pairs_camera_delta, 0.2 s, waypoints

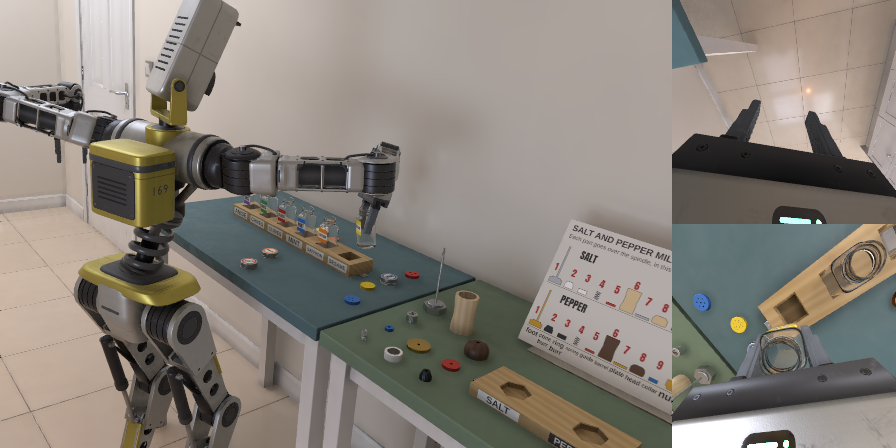R 77 8 1646, -30 94 16, -32 -26 91, 46. L -839 -207 1890, -10 94 32, -95 1 -31, 63. Base. Camera 644, 10 -94 -32

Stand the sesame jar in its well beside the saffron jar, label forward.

R: position x=-24 y=-2 z=-4 rotation rx=+1.6 ry=-15.8 rz=+0.1 grip=-10 | L: position x=+0 y=+1 z=+0 | base forward=+0 left=+0 turn_left=+0.0
